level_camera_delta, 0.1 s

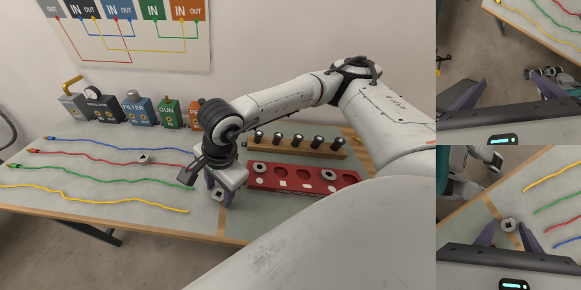R 2 411 198, 0 100 0, -67 0 75, 61. L -557 155 -42, 0 100 0, 88 0 47, 128. Base. Head -28 46. Camera 437, 0 72 69, 100 0 0

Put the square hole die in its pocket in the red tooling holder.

R500500500500500500468 L500500500 B500500500
